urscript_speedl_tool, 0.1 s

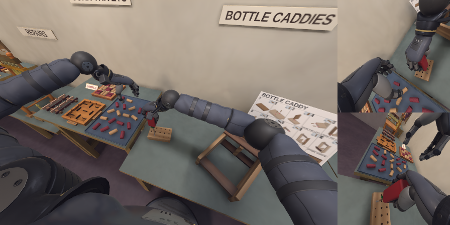R -98 470 387, -7 100 1, -79 -6 61, 32, tips -5 22 121, 22 66 124, 6 73 125, -12 71 122, -27 68 109. L -195 360 439, 1 100 0, -75 0 -66, 59, tips 15 -10 124, 21 -83 125, 4 -83 125, -13 -83 121, -27 -86 109. Base. Head 20 47. Camera 673, 0 73 68, 100 0 0

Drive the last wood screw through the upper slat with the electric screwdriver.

speedl(in_tool([-0.008, 0.001, 0.023, 0.00, 0.00, 0.00]), a=5) # right
rq_move(211) # right
set_thumb([0.000, 0.000, 0.000]) # right
set_index([0.000, 0.000, 0.000]) # right
set_middle([0.000, 0.000, 0.000]) # right
set_ring([0.000, 0.000, 0.000]) # right
set_little([0.000, 0.000, 0.000]) # right
speedl(in_tool([0.000, 0.000, 0.000, 0.00, 0.00, 0.00]), a=5) # left
rq_move(99) # left
set_thumb([0.000, 0.000, 0.000]) # left
set_index([0.000, 0.000, 0.000]) # left
set_middle([0.000, 0.000, 0.000]) # left
set_ring([0.000, 0.000, 0.000]) # left
set_little([0.000, 0.000, 0.000]) # left
set_base([0.000, 0.000, 0.00])
set_head([0.00, 0.00])
